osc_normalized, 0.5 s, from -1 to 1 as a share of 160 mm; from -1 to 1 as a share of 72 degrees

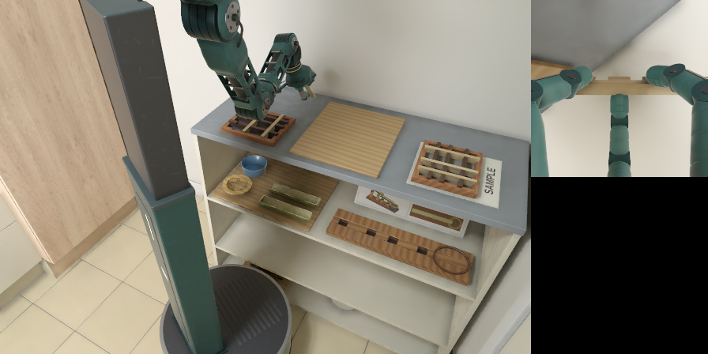R 564 259 100, 68 37 -63, 35 59 72, 38, tips 0 -39 153, 33 19 153, -4 2 149. Base. Camera -279 -787 756, 40 65 -64, 84 -54 -2

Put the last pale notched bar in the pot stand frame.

[-0.215, 0.333, -0.037, -0.316, -0.120, 0.383, 0.68, 0.000, 0.000, 0.000, 0.000, 0.000, 0.000, 0.000, 0.000, 0.000, 0.000, 0.000, 0.000]
